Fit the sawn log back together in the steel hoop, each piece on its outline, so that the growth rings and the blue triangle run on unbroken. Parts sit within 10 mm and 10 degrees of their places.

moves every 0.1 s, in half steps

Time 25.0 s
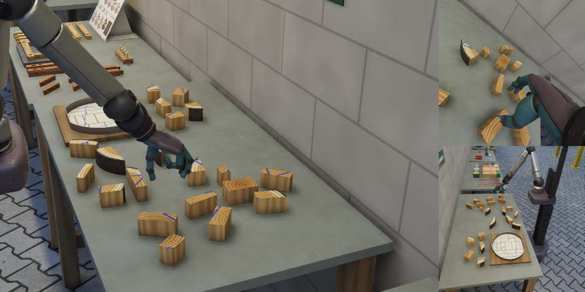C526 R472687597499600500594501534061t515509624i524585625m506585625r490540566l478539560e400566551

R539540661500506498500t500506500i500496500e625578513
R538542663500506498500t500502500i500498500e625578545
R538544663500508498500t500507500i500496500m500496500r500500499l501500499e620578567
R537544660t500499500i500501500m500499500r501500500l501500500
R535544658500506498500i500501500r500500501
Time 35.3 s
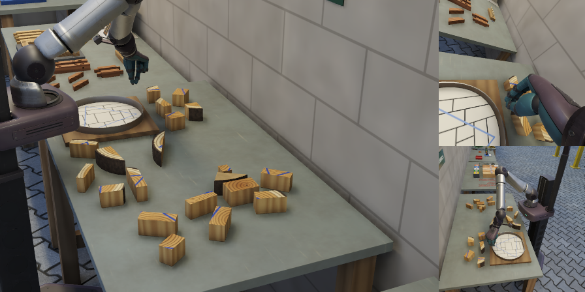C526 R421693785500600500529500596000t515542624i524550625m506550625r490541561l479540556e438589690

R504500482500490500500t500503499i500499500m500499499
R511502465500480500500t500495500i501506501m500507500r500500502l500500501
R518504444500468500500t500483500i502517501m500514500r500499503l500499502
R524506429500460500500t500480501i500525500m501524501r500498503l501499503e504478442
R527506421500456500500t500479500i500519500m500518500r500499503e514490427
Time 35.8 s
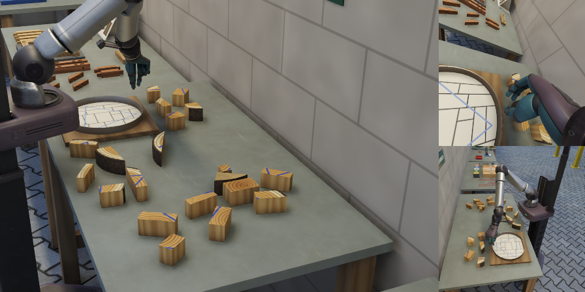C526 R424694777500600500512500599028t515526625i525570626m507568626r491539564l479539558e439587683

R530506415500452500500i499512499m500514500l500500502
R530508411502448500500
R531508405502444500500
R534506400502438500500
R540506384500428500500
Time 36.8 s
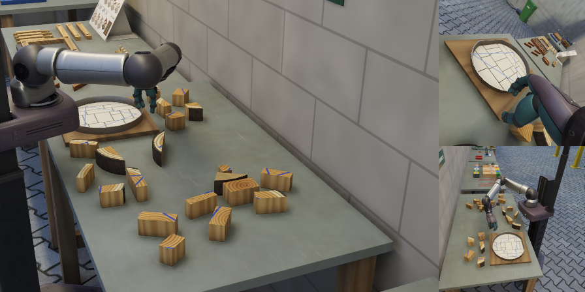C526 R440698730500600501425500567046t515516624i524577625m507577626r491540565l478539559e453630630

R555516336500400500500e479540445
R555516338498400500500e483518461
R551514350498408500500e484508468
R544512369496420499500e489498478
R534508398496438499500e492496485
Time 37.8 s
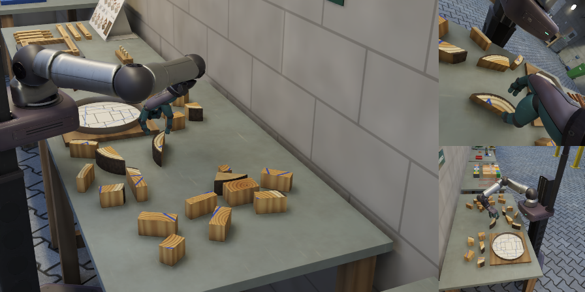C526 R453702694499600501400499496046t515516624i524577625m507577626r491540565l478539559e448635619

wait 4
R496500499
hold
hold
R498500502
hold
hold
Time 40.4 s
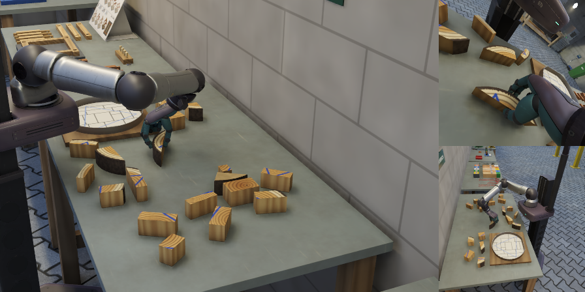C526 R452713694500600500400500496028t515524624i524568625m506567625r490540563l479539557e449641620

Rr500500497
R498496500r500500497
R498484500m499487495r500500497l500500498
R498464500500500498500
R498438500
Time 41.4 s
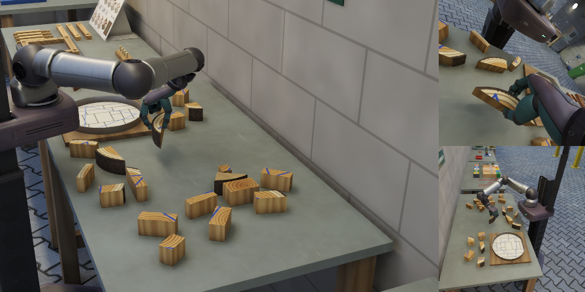C526 R452697694500600500400500496028t515524624i524568626m506567625r490540558l479540552e448632619

R496474499
Rr500502499l500501499
R498494500
hold
hold
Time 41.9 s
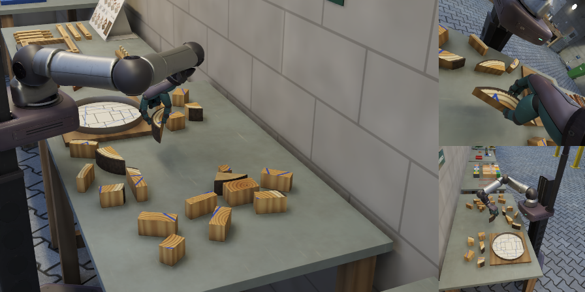C526 R452692694500600500400500496028t515524624i524568626m506567625r490542556l478542551e447630618

B499503499
B497513494
B494527487
B492541482
B490551478
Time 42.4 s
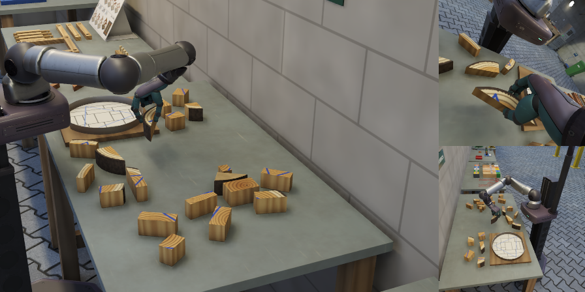C526 R443692699500600500400500500028t515524624i524568626m506567625r490543556l478542551e438630622

B489557475
B489559473
B490556475
B491550478
B492540482
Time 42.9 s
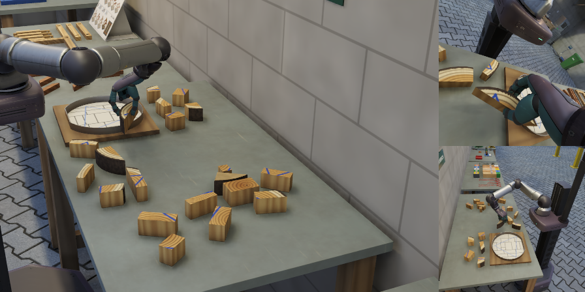C526 R424692711500600500400500509028t515524624i524568626m506567625r490543556l478542551e411630635

B494527487
B497512494
hold
hold
hold
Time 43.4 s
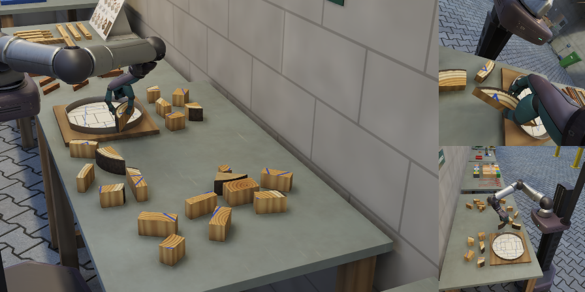C526 R421693712500600500401500511028t515524624i524568626m506567625r490543556l478542551e405630638

hold
hold
hold
hold
R490498515500506500500
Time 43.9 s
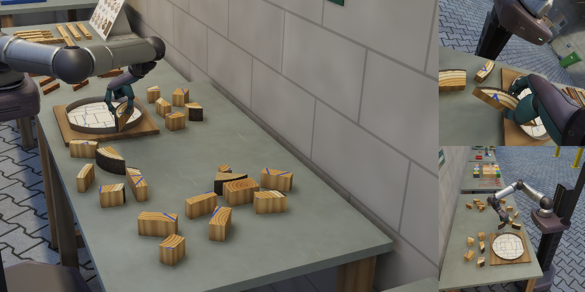C526 R421692712500600500401500511028t515524624i524568626m506567625r490543556l478542551e405630638

R481496534500514500500
R464496572500530500500
R447498604500544500500e519506525
R434498630500554500500e525504536
R428498644502560500500e528500544
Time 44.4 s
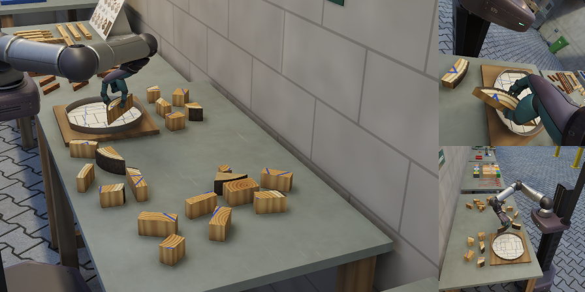C526 R413692729500600499406501535028t515524624i524568626m506567625r490543556l478542551e408630642

R425498651502564500500e531490553
R423496653502564500500e532480559
R423496653502566500500e534470573
R423496653502566500500e535458586
R421496653502566500500e532440603
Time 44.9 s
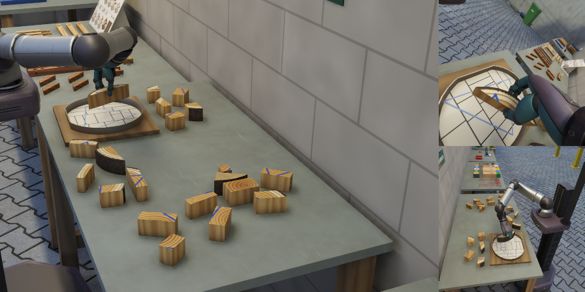C526 R399692759500600498430501571028t515524624i524568626m506567625r490543556l478542551e414625654

R423498651504564499500e526422621
R428496640504558499500t501526492i499487496m500488496
R437496623504550499500
R451496592504538501500
R465496564504528501500
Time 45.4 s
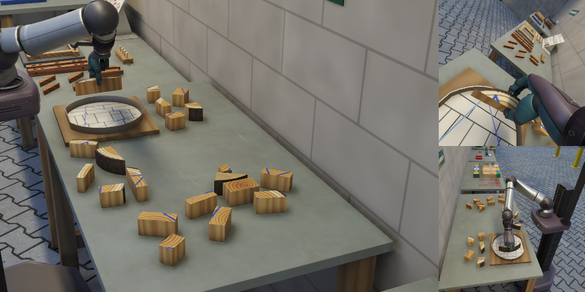C526 R387692784500600499459501591028t514524624i525567625m507568626r490543556l478542551e418609678

R481496536
hold
R495498505
hold
hold
Rt504526492m499487495
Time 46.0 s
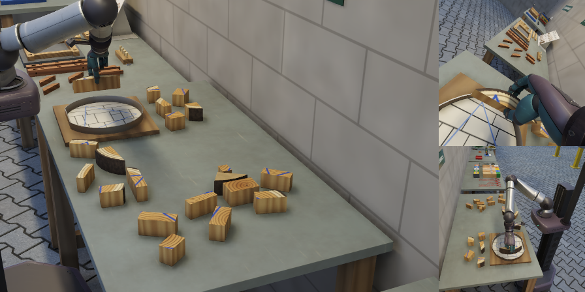C526 R385692787500600500463500593028t514524624i525567625m507568626r490543556l478542551e416604684

hold
hold
R501498496
hold
hold
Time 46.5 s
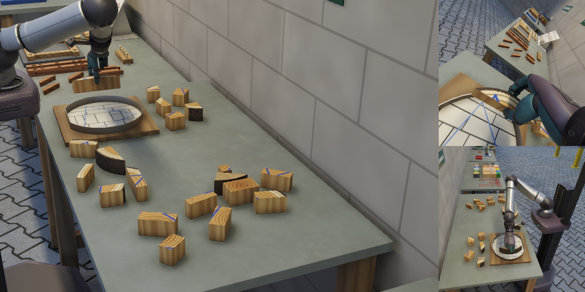C526 R386692787500600500463500593028t514524624i525567625m507568626r490543556l478542551e416604684

hold
hold
R498508498
R496518499500502500500
R496534499
R496546499e507516521
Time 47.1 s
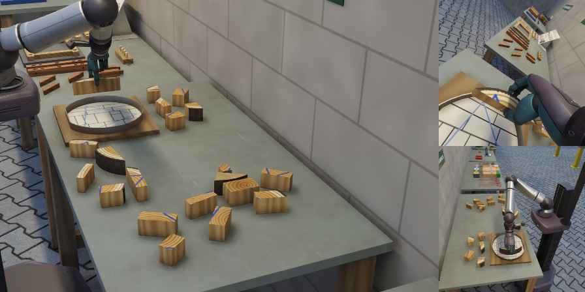C526 R386695787500600500464500593028t514524624i525567625m507568626r490543556l478542551e417604685

R496552501e511522524
R495552505t504526491
R495548507
R495542507t503520494i498490497m499490496
R497530504t500507499i499496499m500497499
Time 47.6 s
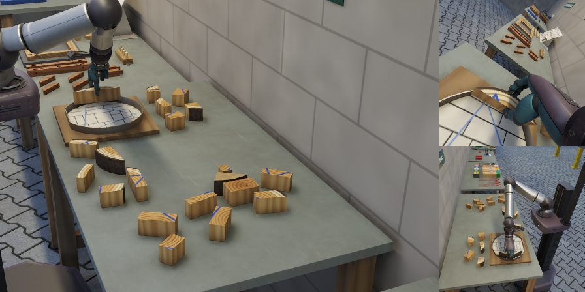C526 R385705788500600500464500593028t515524624i525568625m507568626r490543556l478542551e418607691

R498520502t499499500i500501500m500501500
Rt499497500i500503500m500503500
Rt500496500i500505500m500505500
Rt500494500i500507500m500508500r500500503l500498504
Rt500496500i500505500m500505500r500499504l500499503
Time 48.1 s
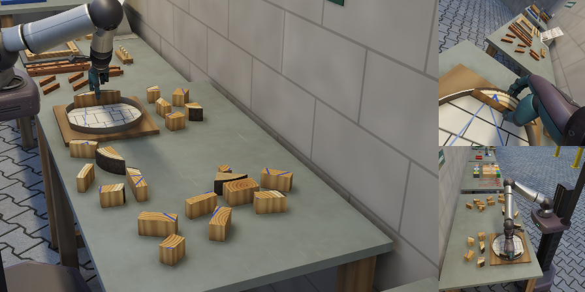C526 R385708789500600500464500593039t515519624i524573626m507573626r490542557l478541552e419608693

Rt500499500r500498507l501498506
Rr500499504l501500503
Ri499500500r500500504l500500503
Rr500500502l500500502
Rr500500502
Rr500500502
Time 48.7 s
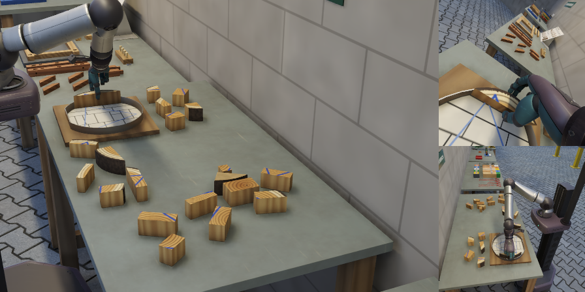C526 R385708789500600500464500593043t515518624i523575625m507576626r490541565l478540558e419608693

Rr500500502l500500501
Rr500499501
R498496498
R498474498l501499501
R500452498502502500500
R513440496502510500500
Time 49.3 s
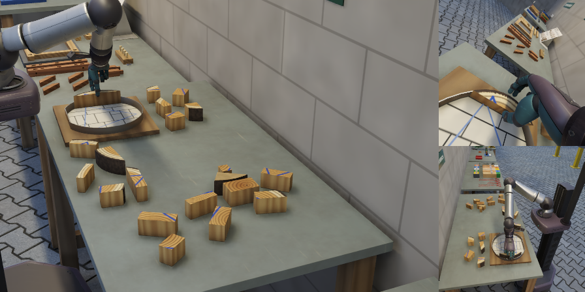C526 R385704789500600501465499594043t515518624i523575625m507576626r490540566l479539560e418607691

R534442490502522500500
R569460485502544500500e467430477
R601478482502564500500e445398503
R614492479502572500500e426378540
R612496479502572500500e399364587
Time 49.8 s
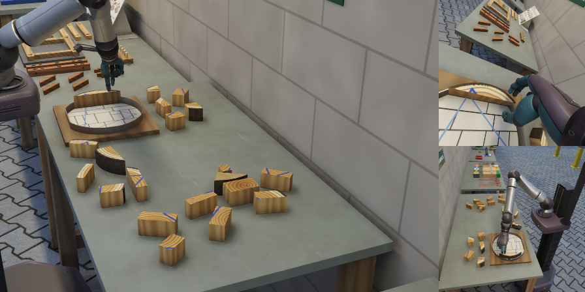C526 R401698786500600501498499600043t515518624i523575625m507576626r490540566l479539560e410592690

R608496480502568500500e378368627
R618492480502574500500e369390648
R634488480502582498500
R650490478503592496500
R659496475501594494500
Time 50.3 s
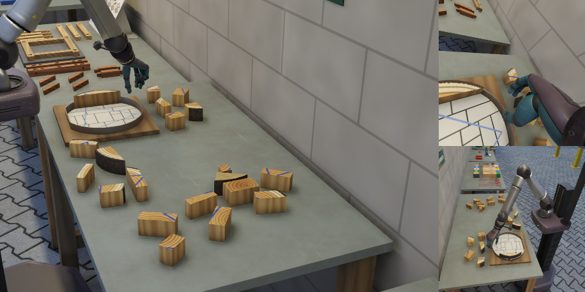C526 R425699782499600502550499587043t515518624i523575625m507576626r490540566l479539560e389573715

R647504476501590496500
R628512477501578496500
R597514481498560498500
R567516485498544498500
R540512489
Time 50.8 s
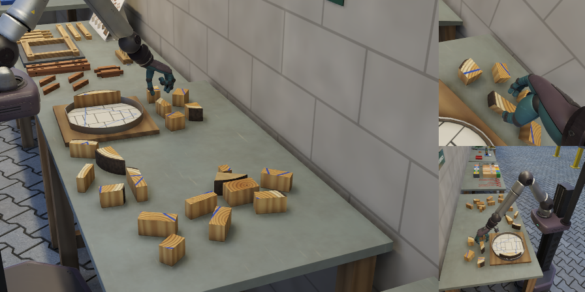C526 R446701779501600502583498556043t515518624i523575625m507576626r490540566l479539560e382576733

hold
hold
hold
hold
hold
R499510496
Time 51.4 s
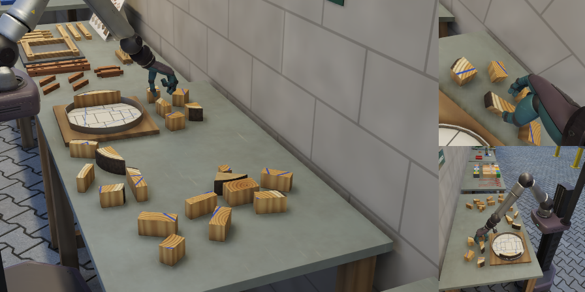C526 R448701778502600501584498554043t515518624i523575625m507576626r490540566l479539560e381578736

R499520496
R499534496
R500544498t500505500i500495500m500494500
R500548498
R500544498t500505500i500495500m500494500
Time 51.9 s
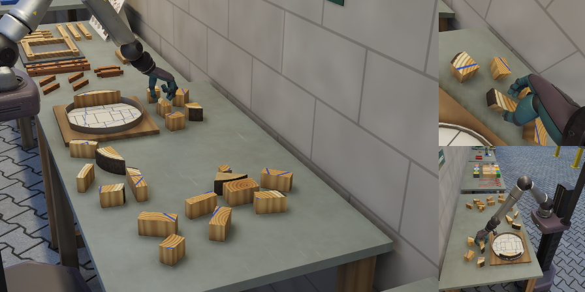C526 R448708778502600501584498554035t515521624i523572626m507571626r490540566l479539560e382582741

R499534496t500504500i500495500m500494500
R499524496t500504500i500495500m500494500
Rt500504500i500495500m500494500
Rt500499500i500494500m500499499
Rt501510498i500496499m499495498r500500499l500500499
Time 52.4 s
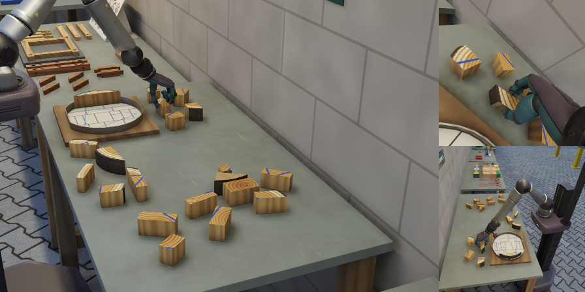C526 R448713778502600501584498554028t515523625i524566626m507566626r490540566l479539560e383586744

Rt502520495i499492498m499491496r500500497l500500497
Rt503528491i498489496m499487495
Rr500500497l501500497
R500500498t503527492i498487496m499486495r500500497l501501497
Ri499487496r500500497
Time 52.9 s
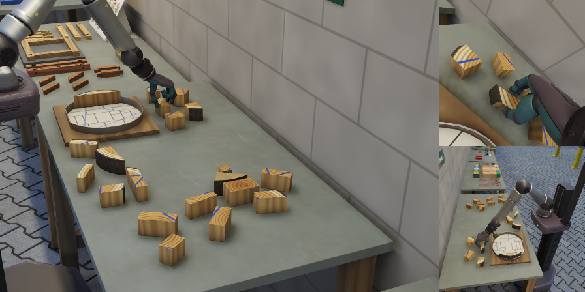C526 R448713778502600501584498554025t515525624i523566625m506565625r490540562l479539556e383586744

R500498498r500500497l500500498
R500486498t503527491r500500497l500500498
R500470498
R498446498
R496426497500502500500t502527491r499501498l500501498
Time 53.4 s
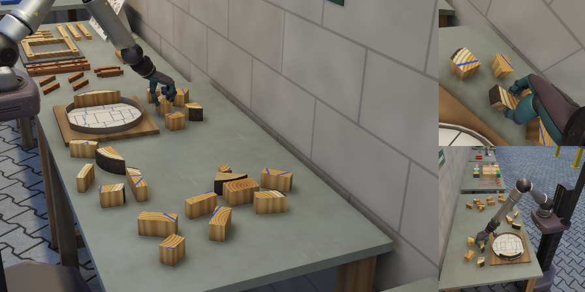C526 R448709778502600501584498554025t515525624i524565625m506565626r491540558l479540553e382583742

R490414497500512500500
R480414499500522500500
R463430503500540500500r500502499l500501499
R449446505500554500500
R436462507500568500500
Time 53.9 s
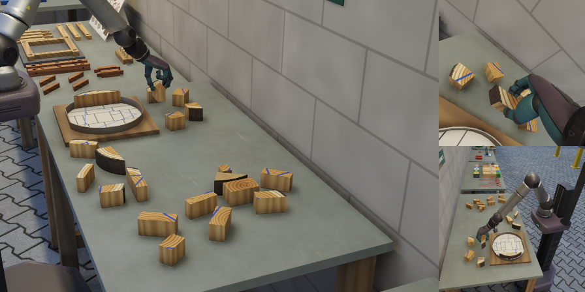C526 R443695778502600500592498538025t515525624i524565625m506565626r490542556l478541551e367575743

R426474510500582498500e327536599
R416484511500594498500
R412488512501602496500
R408492512501604496500
R406494511500606498500
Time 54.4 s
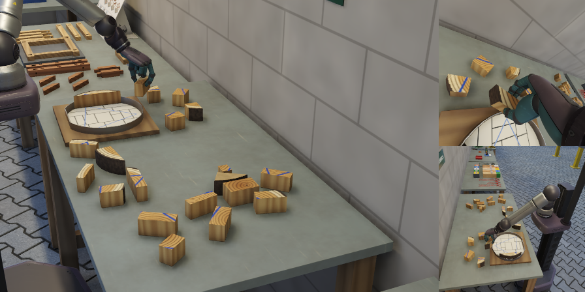C526 R428692781502600500597498478025t515525624i524565625m506565626r490542556l478542551e336584760

R406496511500606498500
R404498511500606500500
R408500512498602500500
R416500509498592500500
R428500506498578502500
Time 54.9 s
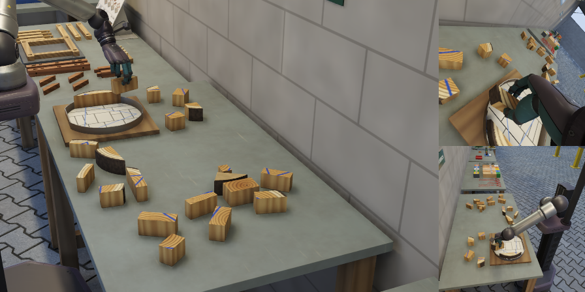C526 R410692783502600499561498421025t515525624i524565625m506565626r490542556l478542551e324595766

R447500503498558502500
R466500501500538502500
R482500500
R492498499500510500500
R496498497
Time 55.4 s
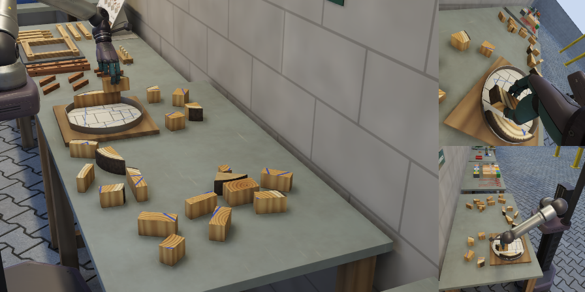C526 R403692784501600498538498407025t515525624i524565625m506565626r490542556l478542551e324597768

hold
hold
R501506494506498503500
R501516490511498506500
R504530484523498511500
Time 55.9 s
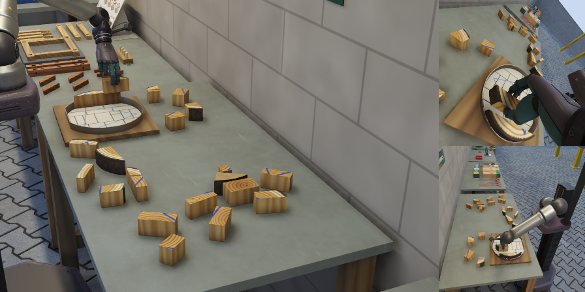C526 R403693784500600500537500407025t515525624i524565625m506565626r490542556l478542551e325597768

R507542479534498515500
R507548479540500516500
R505548480540500516500
R501544490533500513500
R499538494523500507500t501520494i498490497m500490496r500501500
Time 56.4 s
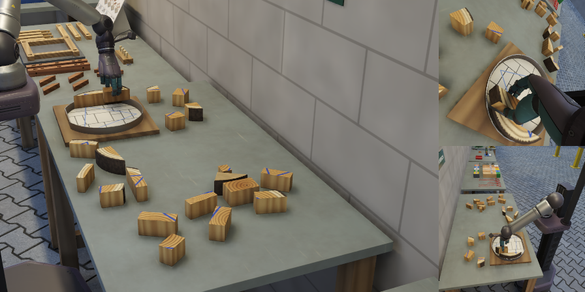C526 R403702782490597523537525410025t515525624i524565625m506565626r490542556l478542551e333590765

R500530498514500504500t500507499i499497499m500496499
R498520498t500499500i500501500m500501500r500499500
R500512498t500497500i501503500m500503500r500499500
R499502496t500496500i501505500m500505500
R501492496504500501500t500495500i500507500m500508499r500499504l500499503
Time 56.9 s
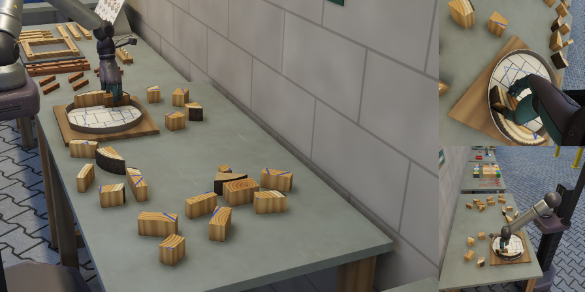C526 R403707782488595529536531412031t514522625i524569626m506568626r490542556l478542551e336590765

R498484500506500503500i500504500m500505500
R495484507t501497500r500499507l501498506
R492488517l500499503
R491492519t501500500m500499500r500500504
R492496517t500502500m500499499l500500502
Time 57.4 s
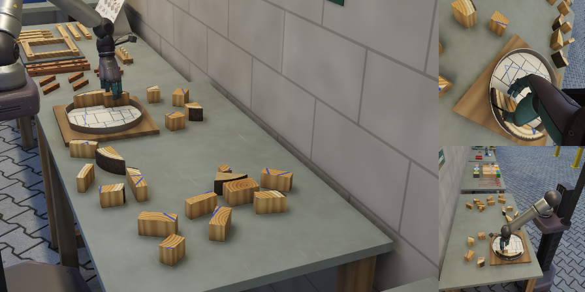C526 R403704784487594531536533413039t515518625i524573626m506573626r490540564l478539556e335588764

Rr500500502
hold
Rl500500502
R498498500t500501500
hold
Rl501500501
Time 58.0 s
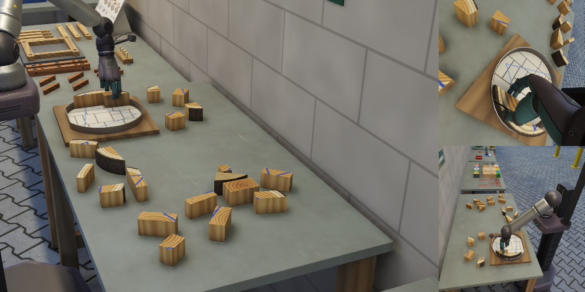C526 R402704786487594531536533413037t515521625i524573626m506573625r490540566l478539559e335589764

hold
R500496498498500498500
R498484500481500491500
R497468504464500485500
R495458505450500479500
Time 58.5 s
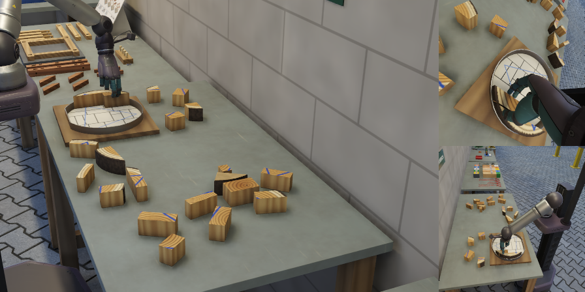C526 R402703786490597524537526411037t515521625i524573626m506573625r490540566l479539560e332591765

R495458505448500479500
R497468504462502483500
hold
hold
hold
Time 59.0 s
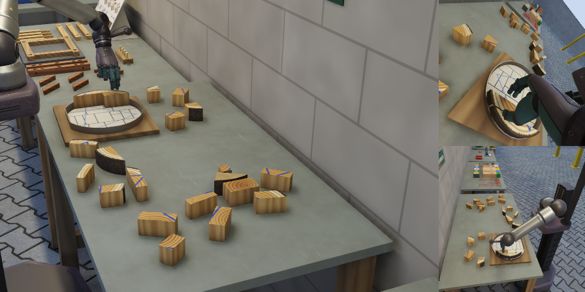C526 R402697786500600500537500407036t515521625i524573626m506572625r490540566l479539560e326599769

hold
hold
B500498500
B499492501
B497483503
B495474505
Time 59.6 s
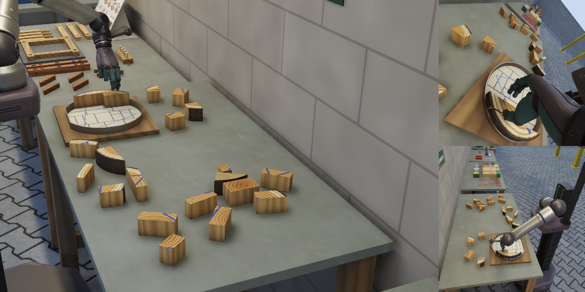C526 R403697784500600500538500407036t515521625i524573626m506572625r490540566l479539560e326599766

B494466506
B493459507
B492452508
B491446509
B490441510
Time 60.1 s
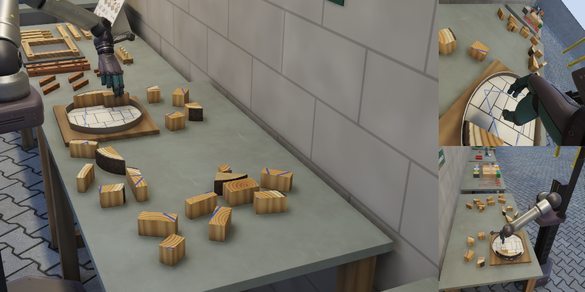C526 R409697764500600500540500408036t515521625i524573626m506572625r490540566l479539560e333599744

B490437511
B489434511
B489432512
B489431512
B489432512
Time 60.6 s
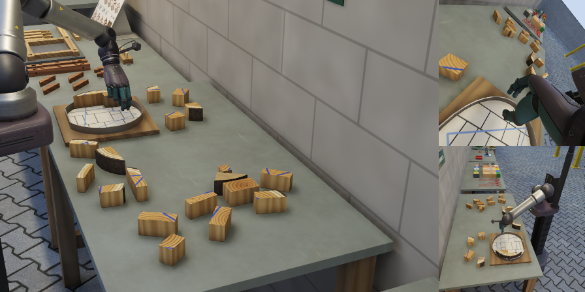C526 R420697734500600500544500410036t515521625i524573626m506572625r490540566l479539560e345599711

B489433511
B489436511
B490439510
B491444510
B492449509
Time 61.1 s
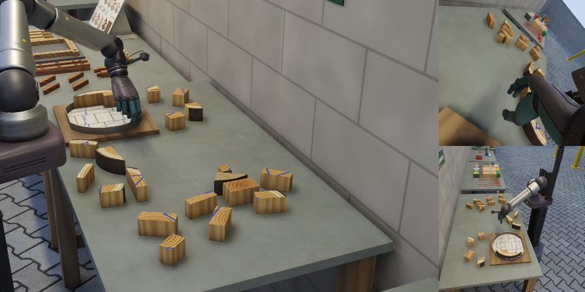C526 R432697705500600500548500412036t515521625i524573626m506572625r490540566l479539560e358599680

B492456508
B493463506
B495471505
B497479504
B498488502
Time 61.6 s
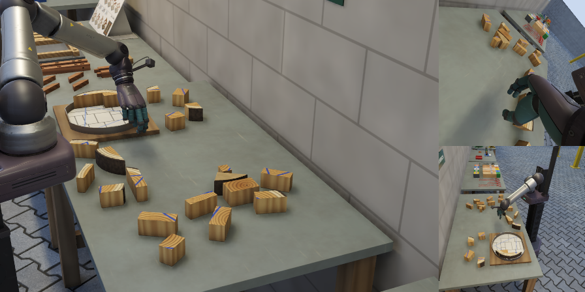C526 R438697690500600500550500413036t515521625i524573626m506572625r490540566l479539560e365600663

hold
hold
R512500487500502500500t500498500i500502500m500502500 B500500500
R530500472t500494500i500506500m500506500
R566500444500506500500
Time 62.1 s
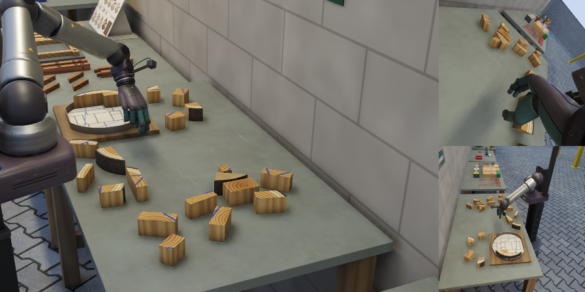C526 R440697688500600500549500413040t515519625i524575626m506575625r490540566l479539560e366599662

R593502424500510500500
R615504409500512500500
R627504398500514500500
R634504393500514500500
R634504391498514500500
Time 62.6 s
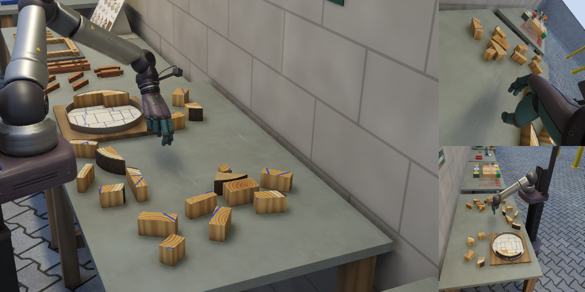C526 R462698672500600500542500409048t515515625i524579626m506578625r490540566l479539560e380599664

R636504391498514500500
R634504391498514498500
R636504391500514498500
R634504389500514498500
R636504389500514498500
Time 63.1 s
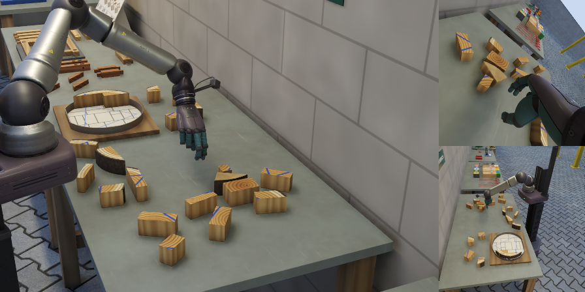C526 R488699651500600499534499406048t515515625i524579626m506578625r490540566l479539560e402601664

R634506389500514500500
R634506391498514500500
R634506391500514500500
R634506391498514498500
R632504393500514498500
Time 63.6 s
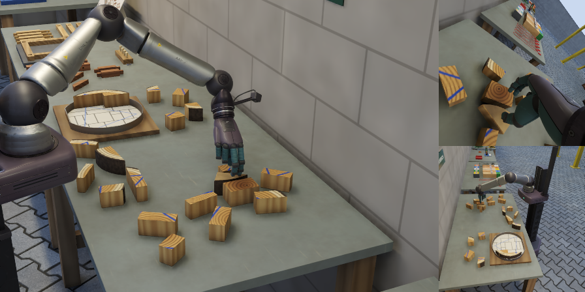C526 R515701630500600498524499403048t515515625i524579626m506578625r490540566l479539560e427608658

R621504399500514498500
R607504414500512498500
R580502434
R555502453500506500500
R530500472
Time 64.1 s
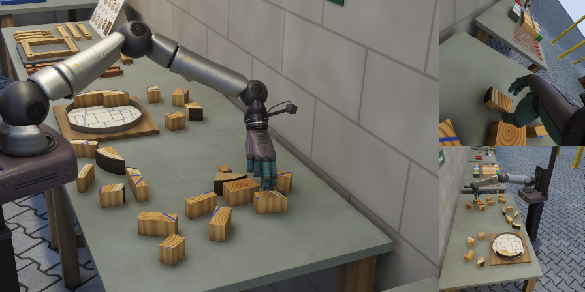C526 R535702614500600498517498401048t515515625i524579626m506578625r490540566l479539560e446615647

hold
hold
hold
hold
R500508500
R500518500498500498500
